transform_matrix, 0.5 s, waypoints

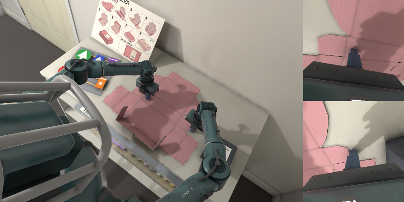R 589 -176 12, 0 1 -100, 0 -100 -1, 0. L 585 109 15, 0 -15 -99, 0 -99 15, 0. Base. Camera 65 -217 968, 46 26 -85, 62 -78 9
right matrix: 1.000 0.002 -0.002 0.589 0.002 -1.000 0.009 -0.176 -0.002 -0.009 -1.000 0.012; gripper: 0.000
left matrix: 1.000 0.001 -0.002 0.585 0.001 -0.989 -0.146 0.109 -0.002 0.146 -0.989 0.015; gripper: 0.000
base: 0.000 0.000 0.000

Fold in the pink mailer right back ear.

right matrix: 1.000 0.003 -0.003 0.589 0.003 -1.000 0.009 -0.168 -0.003 -0.009 -1.000 0.021; gripper: 0.001
left matrix: 1.000 0.001 0.000 0.585 0.001 -0.989 -0.147 0.109 0.000 0.147 -0.989 0.007; gripper: 0.001
